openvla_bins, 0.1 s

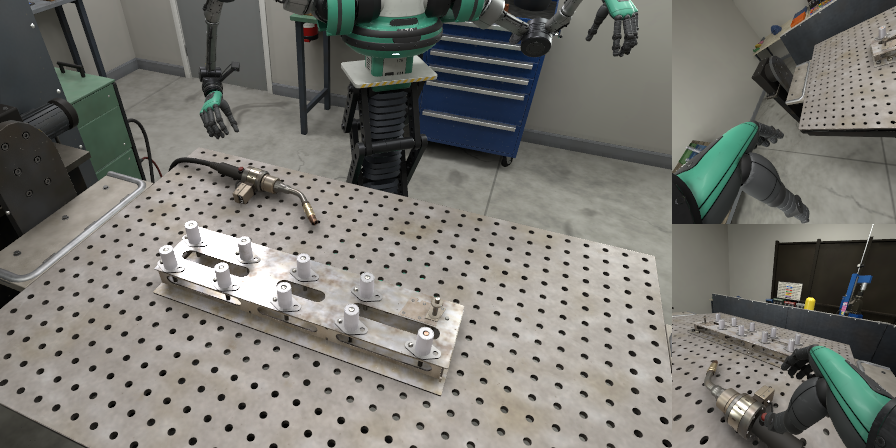R -333 -294 1486, 47 87 17, -23 31 -92, 66, tips 15 6 125, 21 88 125, 4 87 125, -13 88 122, -28 90 109. L 731 -492 1296, 0 77 64, -26 -62 74, 96, tips 15 12 123, 21 -106 124, 4 -106 125, -13 -107 122, -28 -104 102. Base. Camera 916, 0 -77 -64

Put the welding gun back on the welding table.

127 128 129 128 128 128 175 128 128 128 128 128 128 128 128 128 128 128 128 128 128 128 128 128 128 128 128 128 255 128 128 128 128 128 128 128 128 128 128 128 128 128 128 128 128 128 128
